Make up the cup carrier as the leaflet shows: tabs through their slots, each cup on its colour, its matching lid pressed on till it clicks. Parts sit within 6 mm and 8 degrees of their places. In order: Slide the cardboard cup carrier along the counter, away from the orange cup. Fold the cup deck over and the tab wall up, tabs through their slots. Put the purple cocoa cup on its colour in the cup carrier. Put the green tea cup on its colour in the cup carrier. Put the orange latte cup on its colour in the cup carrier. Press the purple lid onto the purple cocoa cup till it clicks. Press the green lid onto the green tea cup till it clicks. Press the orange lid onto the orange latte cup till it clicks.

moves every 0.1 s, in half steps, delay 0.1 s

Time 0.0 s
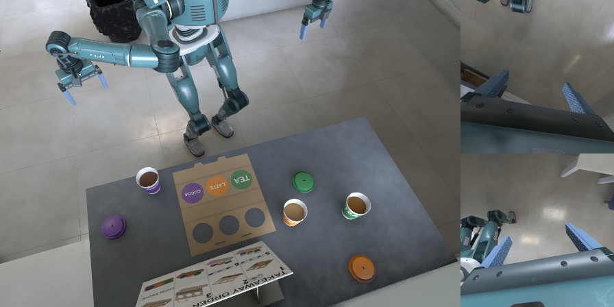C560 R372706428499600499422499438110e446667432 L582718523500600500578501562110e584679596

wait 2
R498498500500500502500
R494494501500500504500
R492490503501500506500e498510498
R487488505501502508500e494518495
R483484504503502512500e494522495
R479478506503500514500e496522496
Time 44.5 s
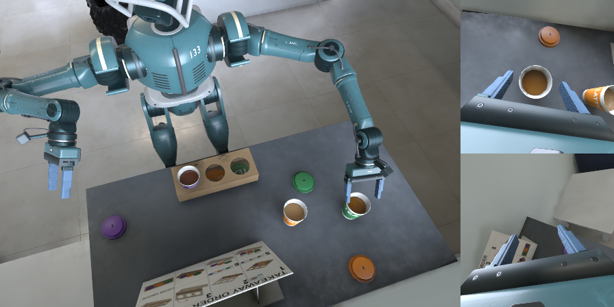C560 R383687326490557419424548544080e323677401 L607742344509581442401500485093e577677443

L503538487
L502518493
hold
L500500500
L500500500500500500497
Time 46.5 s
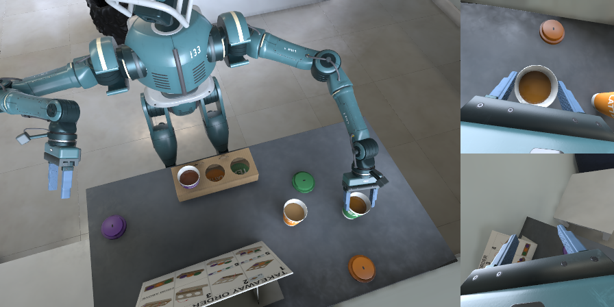C560 R383687326490557419424548544080e323677401 L608750341509581442401500485079e575681439

L498480501
hold
hold
L474484517500506500500
L445472535500514500500
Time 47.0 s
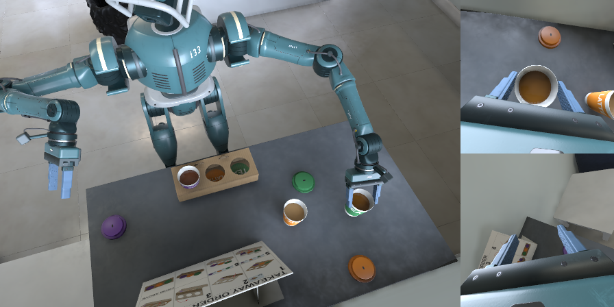C560 R383687326490557419424548544080e324677401 L607744341509581442401500485079e576677440

L424468549500526500500
L415472554500534500500
L411474555500540500500
L410474557500542500500
L412476559500540500500
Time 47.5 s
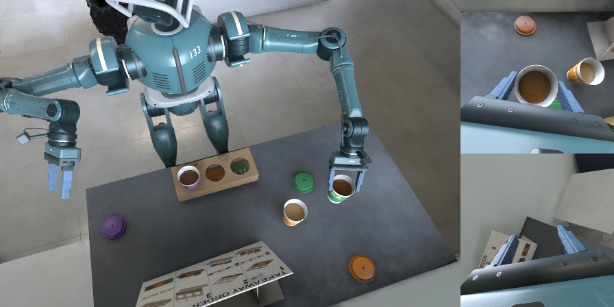C560 R383687326490557419424548544080e324677401 L589737353495581441400500508079e580674457

L412474559501540502500
L413472563501542502500
L416468564500542500500
L417466560500540500500
L411466555500542500500
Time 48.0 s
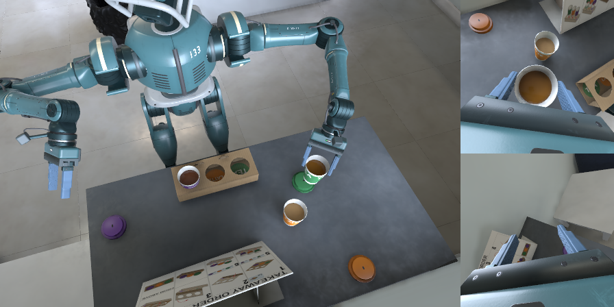C560 R383687326490557419424548544080e324677401 L567730368475581447410500543079e581675472

L407468546500542500500
L405472538500540500500
L399476533502540501500e499488490
L397478532502540499500e501484481
L398482529500540500500e501486475
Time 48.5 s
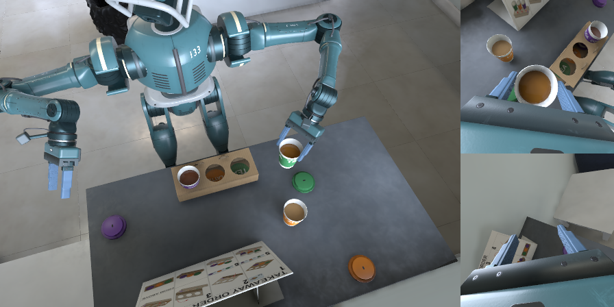C560 R383687326490557419424548544080e324677401 L543722380458581459430500572079e580675476

L400488529500540500500e502488468
L410496526501538502500e501488465
L425504520501532502500e498486463
L456506512500518500500e501494479
Le500500492
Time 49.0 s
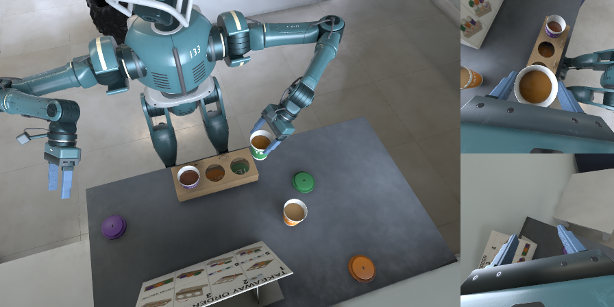C560 R383688326490557419424548544080e323677401 L519720387447581475458500591079e581672468

hold
hold
hold
hold
hold
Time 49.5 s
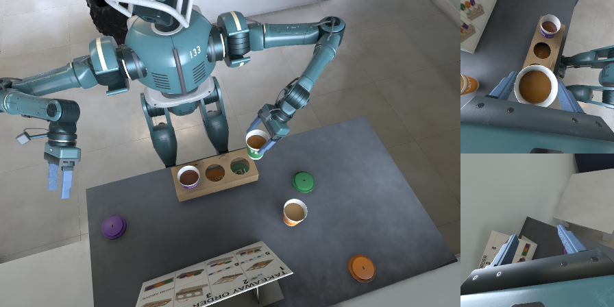C560 R383687326490557419424548544080e323677401 L517720387446581477460500592079e581672467

L468508488
L437520475
L428536472
L442552478e488494433
L468570488e491506453
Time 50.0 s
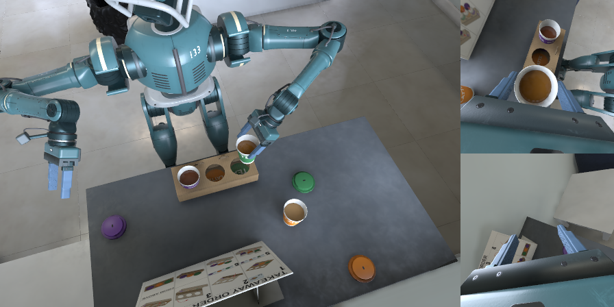C560 R383687326490557419424548544080e324677401 L507724383446581477460500592079e580670457

L490580494e497518474
L501584498
L502576499
L500556500
L500536500
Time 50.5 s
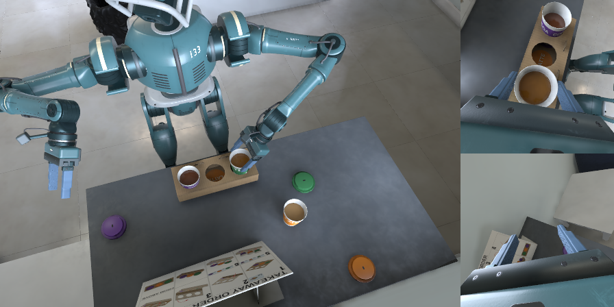C560 R383687326490557419424548544080e323677401 L503744382446581477460500592079e578675448

L502518499
hold
L501500502
hold
hold
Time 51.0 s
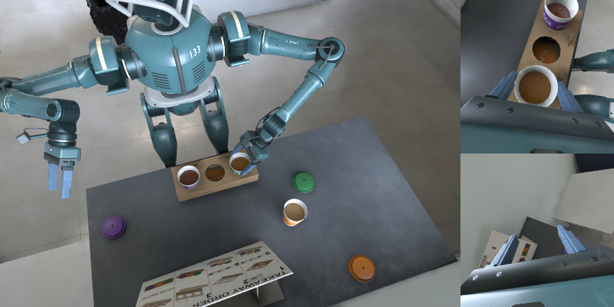C560 R383687326490557419424548544080e323677401 L503749382446581476460500592079e578677447

L500500500500500500514
hold
hold
hold
hold
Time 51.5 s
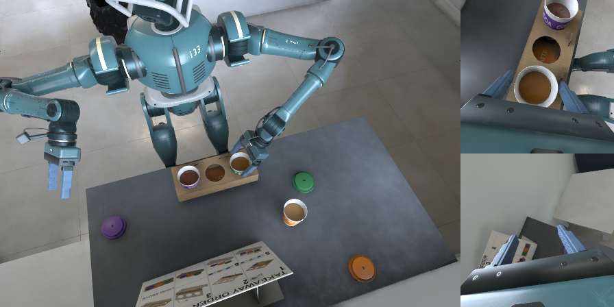C560 R383687326490557419424548544080e323677401 L503749382446581476460500592093e578677447

L503476497
L511442493
L536438474503494495500
L568458451506486490500e498476501
L588478435507480486500e494476487
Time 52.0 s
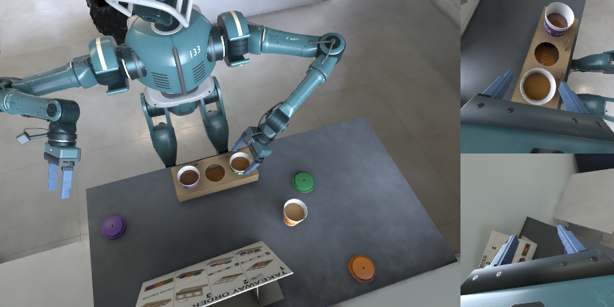C560 R383687326490557419424548544080e323677401 L506741379447582476459500591093e579674449

L593486429510476483500
L586488425512474482500
L575488418512474482500
L570480415512474482500
L571474419512474482500e468474436
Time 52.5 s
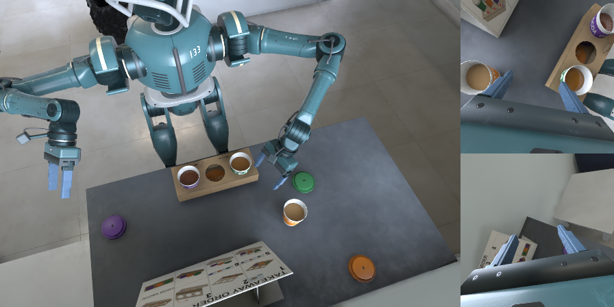C560 R383687326490557419424548544080e323677401 L528737361465590475441499581093e576669441

L577472425512472484500e464472437
L583472430514472484500
L577482438513476486500
L565498447511480489500
L543506468508486492500
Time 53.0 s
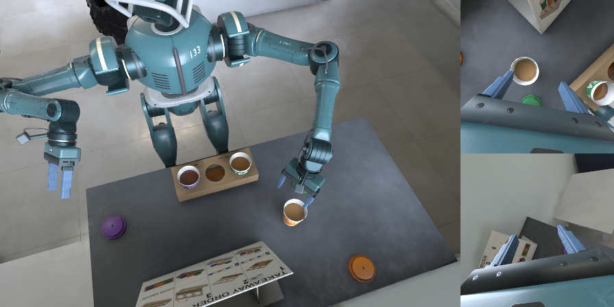C560 R383687326490557419424548544080e324677401 L548731341483597481424499564093e567664425

hold
L504502499
hold
hold
hold
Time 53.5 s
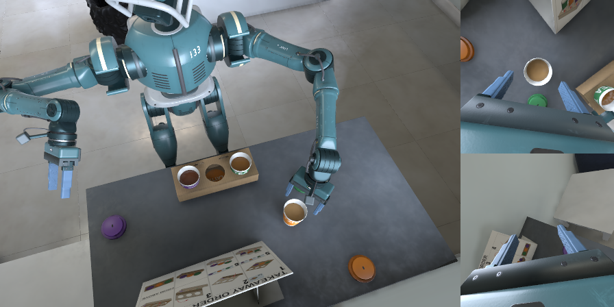C560 R383687326490557419424548544080e324677401 L554732337488598483420500560093e563665420

hold
L497532497
L495564495
L493580496
L492576494
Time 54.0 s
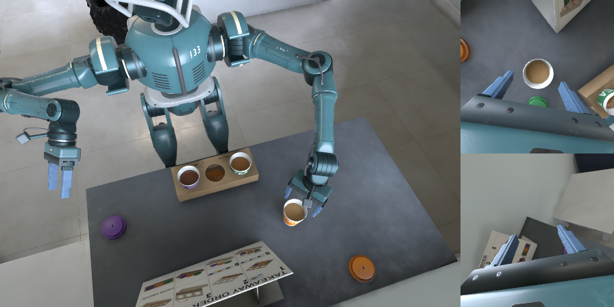C560 R383687326490557419424548544080e324677401 L553738337488598484420500560093e563668419

L493562496
L497546497
L499522498
hold
L498500501
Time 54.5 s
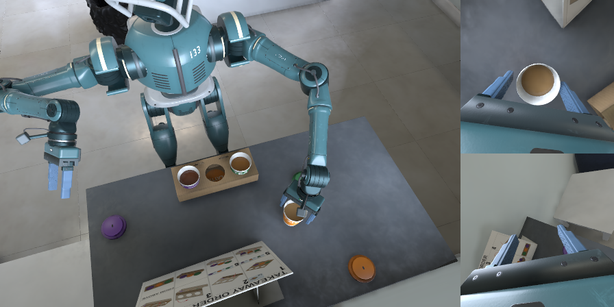C560 R383687326490557419424548544080e324677401 L552752336488598484420500560093e562675416

L500500500500500500497
L500500500500500500496
hold
L500500500500500500497
hold
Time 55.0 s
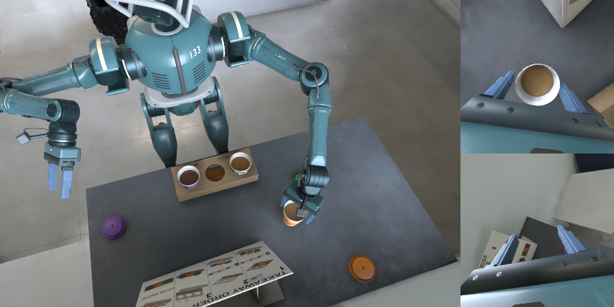C560 R383687326490557419424548544080e324677401 L552752336488598483420500560089e562675416

L500500500500500500497
hold
L500500500500500500497
hold
L500500500500500500497
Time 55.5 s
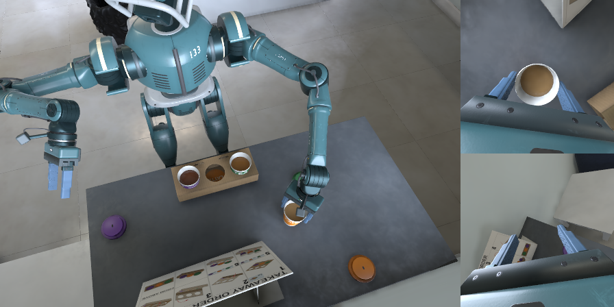C560 R383687326490557419424548544080e324677401 L552752336488598483420500560080e562675416

hold
hold
L500496500
L500470500
L500446500
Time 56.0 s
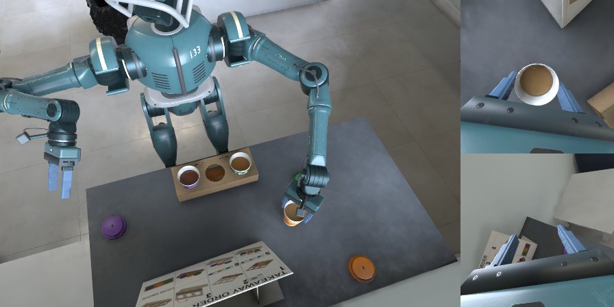C560 R383687326490557419424548544080e324677401 L552752336488598483420500560078e562675416

L500454500
L500482500
hold
hold
L480480518500504500500
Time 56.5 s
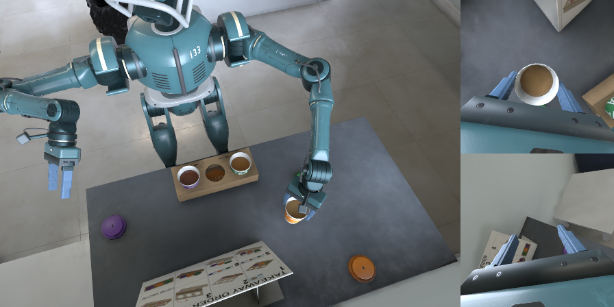C560 R383687326490557419424548544080e324677401 L552745336488598483420500560078e562671417

L457462534500508500500e516462527
L436452548500518500500
L425454553500526500500
L423458554500530500500
L420458550500530500500
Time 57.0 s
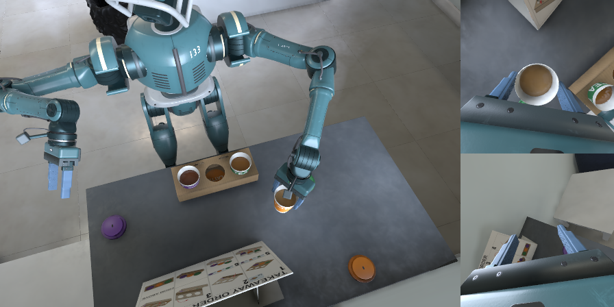C560 R383687326490557419424548544080e323677401 L540736344486598485427500569078e566664423

L413460546502532499500
L409462539502532499500
L406464536500532500500
L406468536500530500500e479474485
L410472543500530500500e480474487
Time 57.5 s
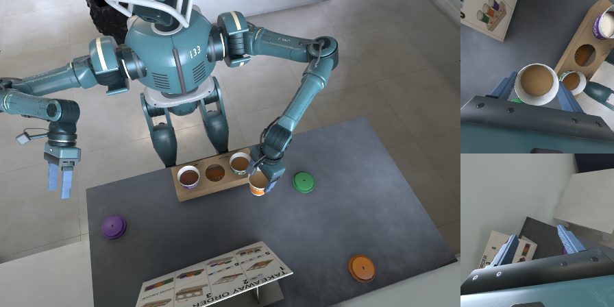C560 R383687326490557419424548544080e323677401 L517726356482598489449501586078e565658425

L415476552502530501500e482478488
L419478561502532501500e488482493
L424484564500530500500e486480493
L435496559500528500500
L448506547500522500500
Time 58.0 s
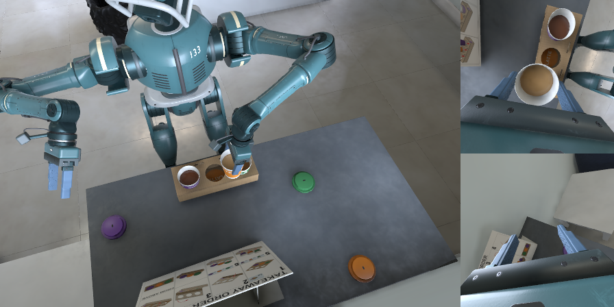C560 R383687326490557419424548544080e324677401 L495720370480598495475500597078e560651423

L472508526500512500500
hold
hold
hold
hold
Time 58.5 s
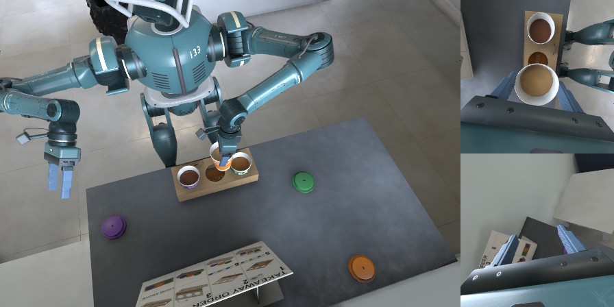C560 R383687326490557419424548544080e324677401 L488721376480598497485500599078e559651421

hold
hold
hold
L473514499
L452534498
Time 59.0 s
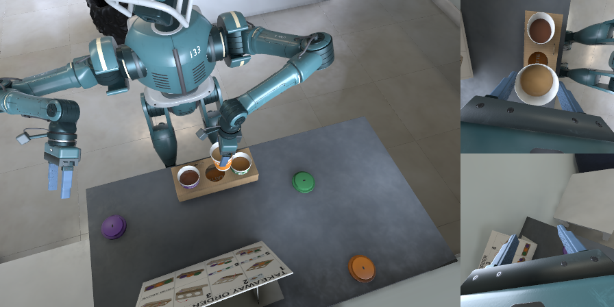C560 R383687326490557419424548544080e324677401 L488721376480598497485500599078e559651421

L454556498
L477568498
L494574500
L500574500e493530481
L499570498e491528482
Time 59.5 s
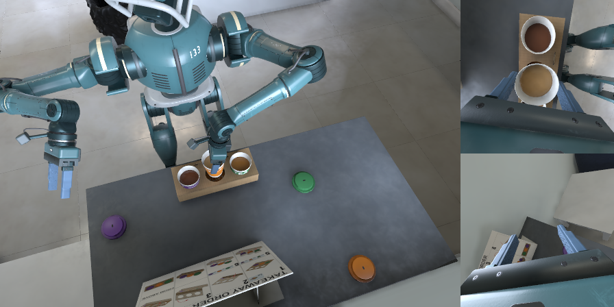C560 R383687326490557419424548544080e324677401 L480735376480598497485500599078e553656412

L499560498e491528484
L500546500e495524489
L501532502e496516493
L500514500
L500504500
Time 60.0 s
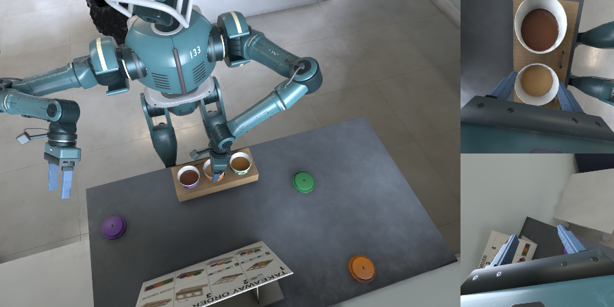C560 R383688326490557419424548544080e324677401 L480750376479598497485500599078e552663409

hold
hold
R510530497506502500504 L502500499500500500515
R517564495516502498500 L502494499
R522590496530504496500 L506464500
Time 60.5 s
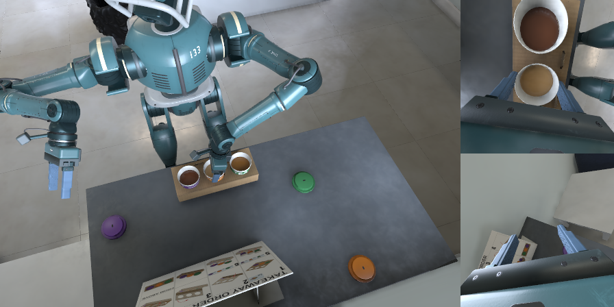C560 R384689326489558420424548545080e324677400 L480751376479598497485500599080e552663409

R520600499544506492500e522502459 L516434504499500498497e508484514
R521606501552508492500e527504453 L547426506492498492497e531452546
R521608501553508490500e529508455 L581432509484496486500e541442568
R516606498551508490500 L598440511480496480497e546450579
R510604497551508490500 L602442510479494477500e545460581
